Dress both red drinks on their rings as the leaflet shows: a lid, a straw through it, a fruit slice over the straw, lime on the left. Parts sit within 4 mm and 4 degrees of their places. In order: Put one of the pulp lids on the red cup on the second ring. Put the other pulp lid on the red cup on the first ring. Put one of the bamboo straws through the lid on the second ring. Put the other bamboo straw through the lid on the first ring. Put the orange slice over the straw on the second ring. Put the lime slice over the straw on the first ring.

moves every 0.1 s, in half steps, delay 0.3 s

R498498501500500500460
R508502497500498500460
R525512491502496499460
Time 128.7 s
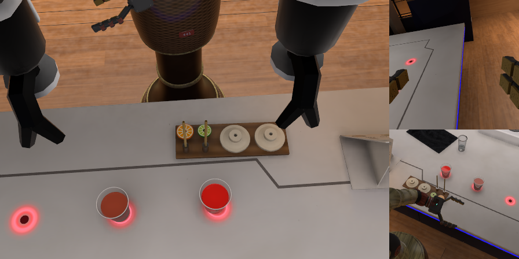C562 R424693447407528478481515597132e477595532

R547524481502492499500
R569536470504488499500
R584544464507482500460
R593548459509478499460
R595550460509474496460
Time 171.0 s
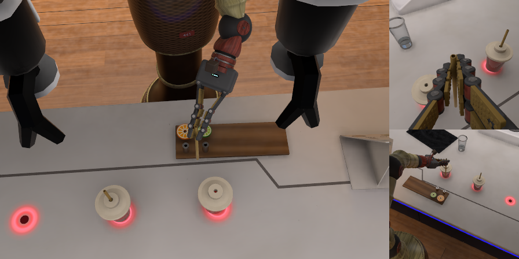C562 R502706354467553422408500539006e496599482

R531490437
R519494456498496501500
R511496474
R503494491
hold
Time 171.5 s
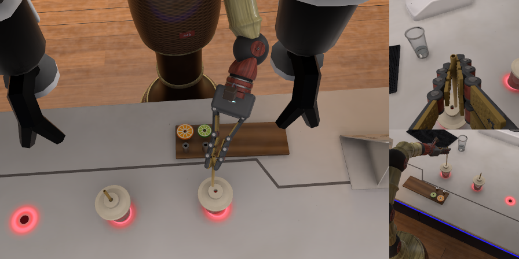C562 R511703335470554421407500535006e501604470

hold
hold
R499512506
R500524512
R502530513
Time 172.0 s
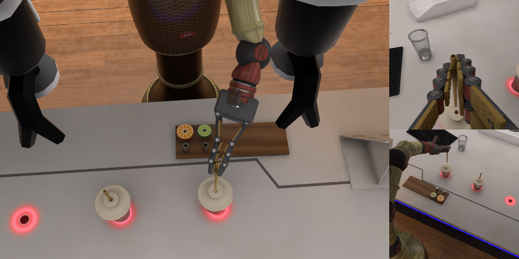C562 R512703334470553420406500535006e501605470

R499524510
R497522507
R498526504
R498538501
R498554501
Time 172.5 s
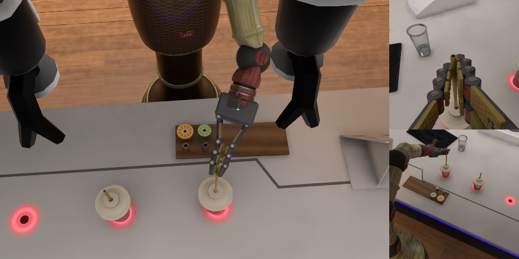C562 R512710335470553420406499535006e502608469

R497570502
R497576502
R497576502
R497572502
R497556502
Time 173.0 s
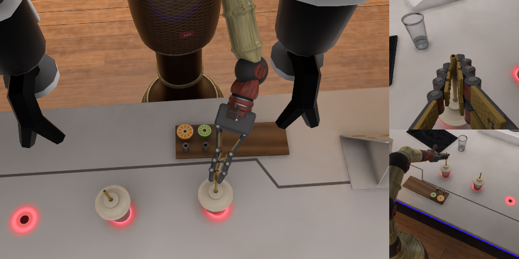C562 R512725335470553421406499535006e504618464

R498540504
R498526504
R498520504
R497510502
hold
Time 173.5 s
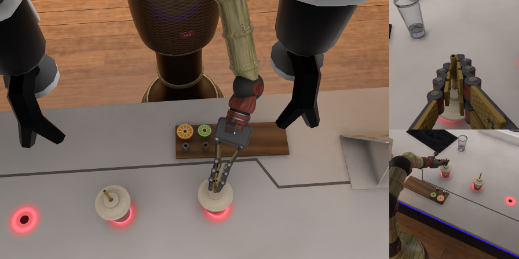C562 R513739335470553420406500535006e506627460

R497500502502500499500
hold
hold
R498500504500500500524
hold
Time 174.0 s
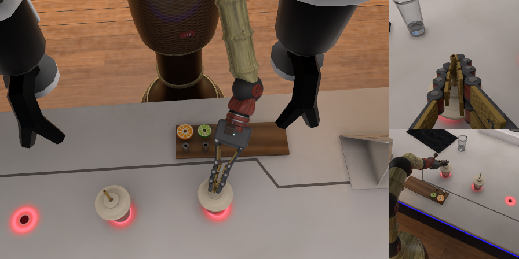C562 R512740335470553421406500535006e506629459

R497498502
hold
hold
hold
hold
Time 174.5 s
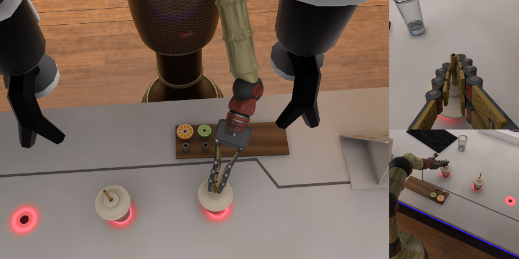C562 R513741335470553421406499535016e506629459

hold
hold
hold
R502492518
R508486535
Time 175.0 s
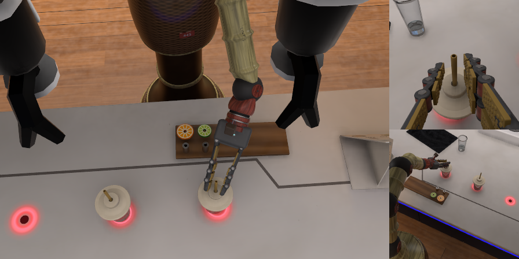C562 R512741335470553421406500535030e506629460

R513480556500502500500
R510482570500504500500
R499496587500510500500
R486512595502514499540
R472526600502518499540
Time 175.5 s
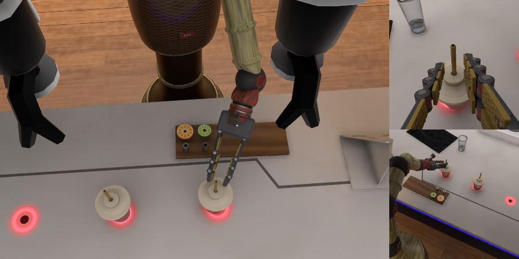C562 R515738345469553421407499536030e507623466

R464532595500518500540
R457538592500520500540
R456540590500522500537
R453544590500522500500
R452544588500520500500
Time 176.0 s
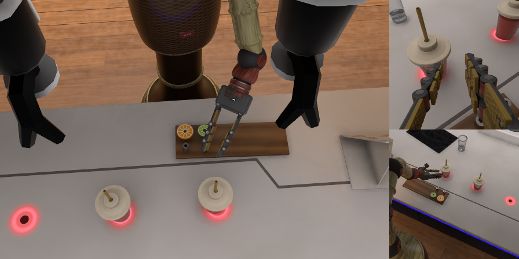C562 R509744370459553426412500548042e509621474

R452544584500520500500
R453542578500518500500
R460538567502514499500
R467530555502508499500
R476520540500506500500
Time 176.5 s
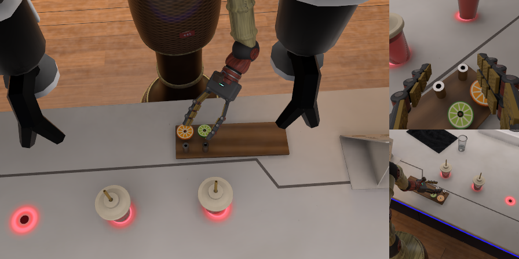C562 R498756391447553434422500562072e511625477

R484512527
R492504513
R494500506
hold
hold
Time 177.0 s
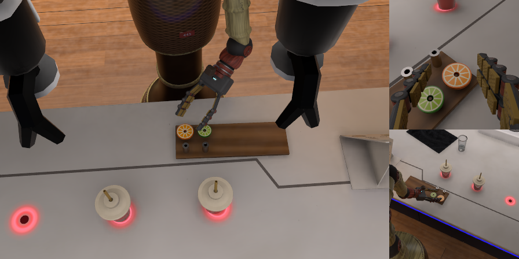C562 R493761401444553436425500566072e512627478

R492508495
R486520490
R481530486
R484530486500500500500
R487528492
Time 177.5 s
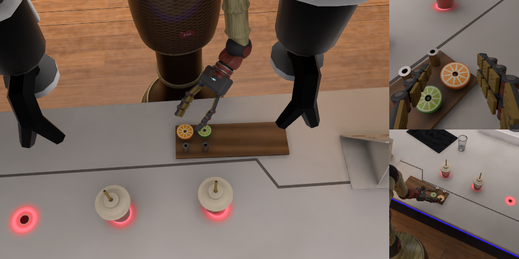C562 R492764400444553436425500566072e511629476

R491522494
R493518497
R496514501
R497508502
hold
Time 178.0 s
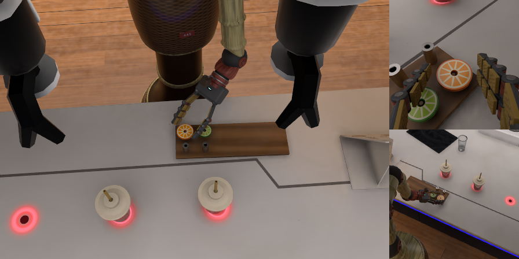C562 R490771397444553436425500566072e511636472

hold
R497496502500500500485
hold
hold
R498498501
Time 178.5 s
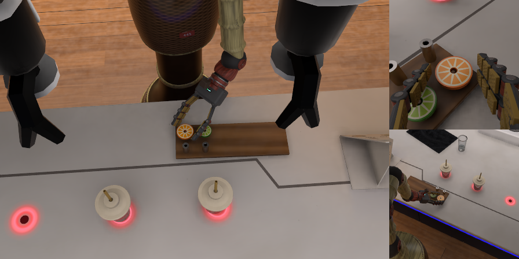C562 R489772397444553436425500566072e511637472

hold
hold
hold
hold
hold
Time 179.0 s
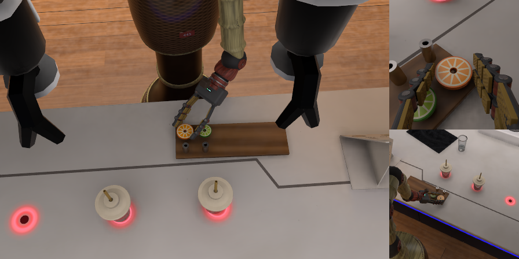C562 R489772397444553436425500566057e511637472

hold
R496478501e492490513
R494454499e483474521
R486424490
R477408479
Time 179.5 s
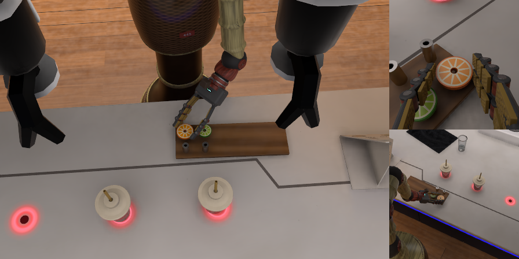C562 R489772397444553437425499566057e511637472

R462408460500500500500
R449414443
R438424430500498500500
R434432424
R433440422
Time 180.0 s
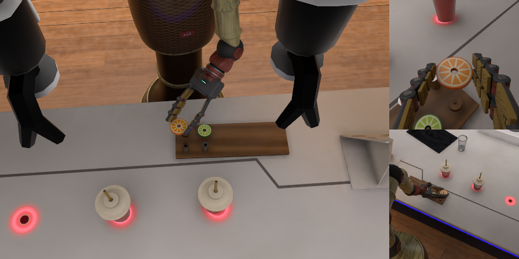C562 R483751389444553436424500566057e501621478

R433442419
R433446419498498501500
R435448418
R435452418500498500500
R437452414500498500500
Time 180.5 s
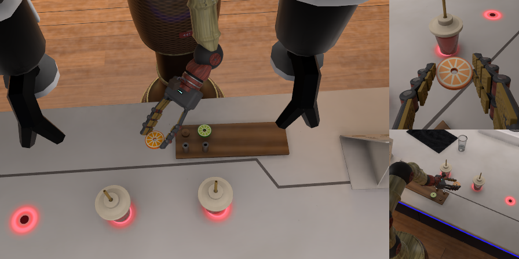C562 R468738370445554436424500565057e492615475

R438454412498498501500
R438458412498498501500
R439466411
R441472412
R448484424
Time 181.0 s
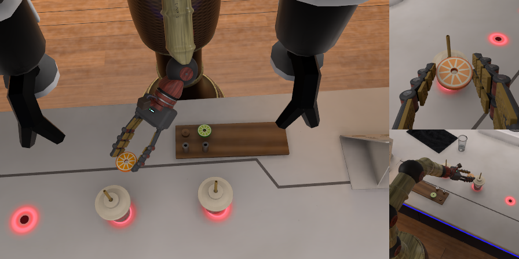C562 R449725345446554435423500563057e481614465

R457492437498498501500
R470498457
R483498473
R495498492
hold
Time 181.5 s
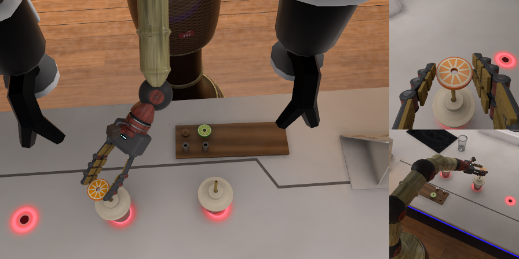C562 R436722326447554435422499563057e474619455

R504496502
hold
R501498502
hold
hold
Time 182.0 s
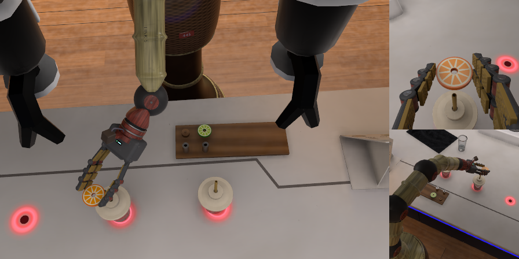C562 R435722325447553434422500563057e474620454

hold
R511502517
R521510529
R525516531
R521514525
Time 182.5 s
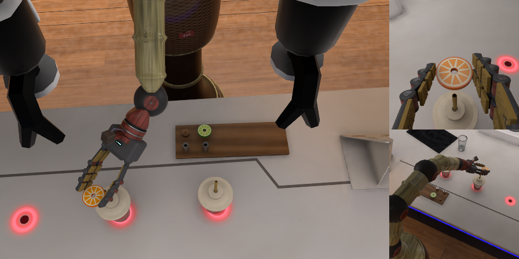C562 R436723325447553434422500563057e474620454

R513520516
R505522508
R501522502
R501522502
R502526499
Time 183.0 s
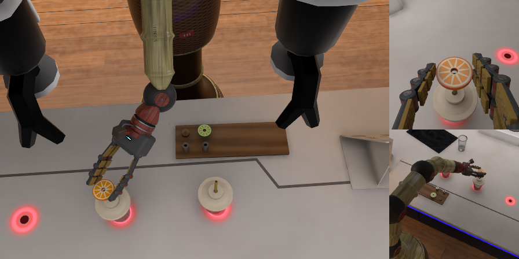C562 R440728330447553434422500563057e476622455

R503532501
R501538502
R501540502
R499532503
R501524504
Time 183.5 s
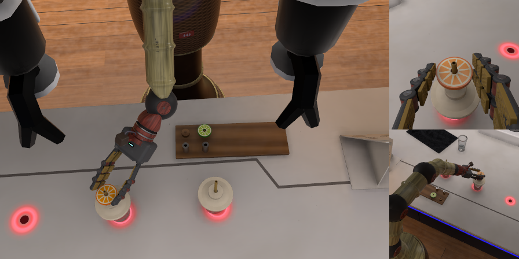C562 R440737329447553434422499563057e476628452

R501514504500500500500
R502516506
R502514503
R502512503
R501506502
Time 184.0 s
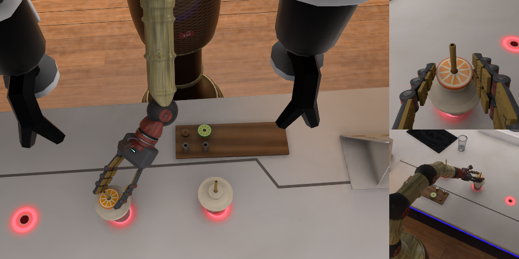C562 R440744329447553434422499563057e476633450

hold
hold
R501496504
R501496504500500500515
hold
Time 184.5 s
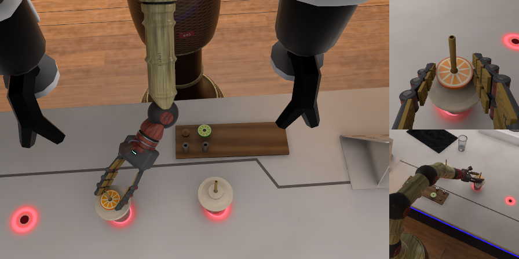C562 R440747329447553434422499563057e476635450

hold
hold
hold
hold
hold
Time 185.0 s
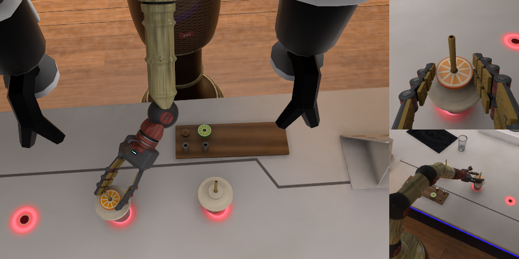C562 R440747329447553434422499563064e476635450

hold
hold
hold
R503494505
R505494504
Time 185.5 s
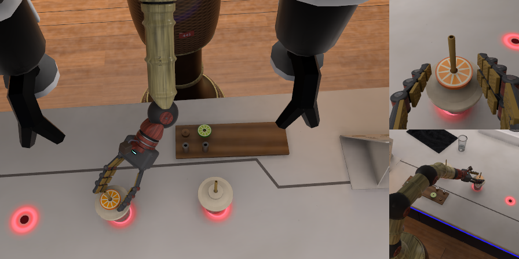C562 R440747329447553434422499563072e476635450

hold
hold
hold
R510486515
R521476529
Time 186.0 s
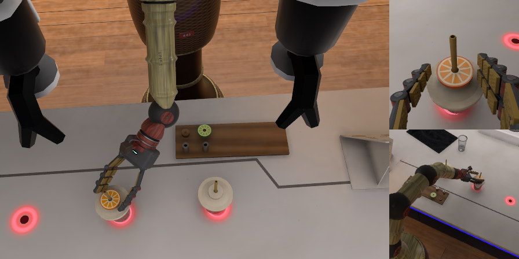C562 R441746329447553434422499563072e477635450

R536466548500498500500
R546466560500496500490
R560476573500494500500
R568492580500494500500
R573508584500492500500
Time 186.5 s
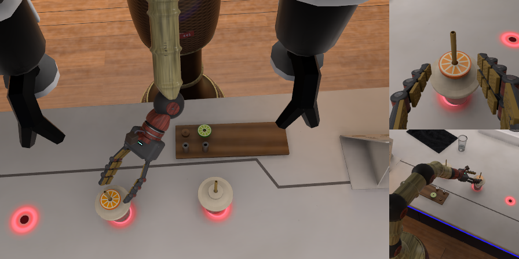C562 R447741337448553433421500561072e480627456

R575516582500490500500
R573522584500488500500
R572524582500488500500
R572526582500486500500
R572530582500486500500
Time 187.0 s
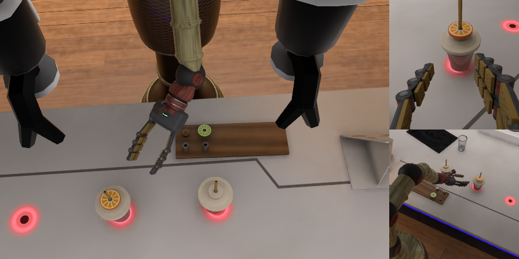C562 R466743358453553429416500555062e487621468

R572532582500486500500
R571532580502488499500
R571532580502488499500
R571534580500488500500
R570532578500488500500
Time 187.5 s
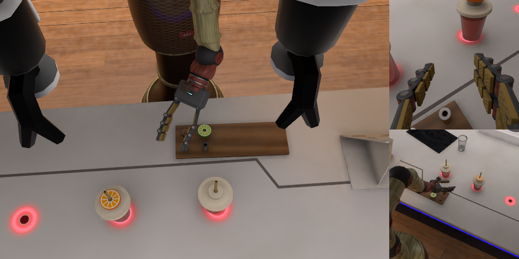C562 R484751378462553424411500545062e495621478

R566530576500490500500
R558526567501492497500
R548522555501494497500
R532514539
R519508526500498500500
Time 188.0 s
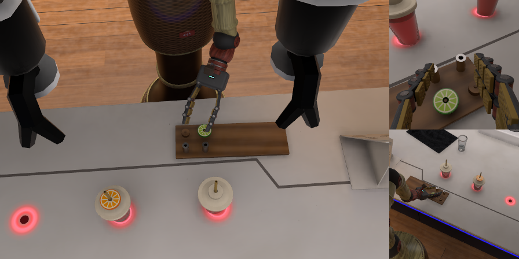C562 R502759397469553421407500537062e505624485

R508502512
R501500504
hold
hold
hold
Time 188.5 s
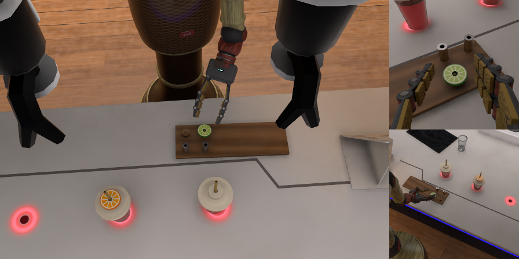C562 R507761403470553420406500535062e509626487

hold
R496498501
hold
hold
hold
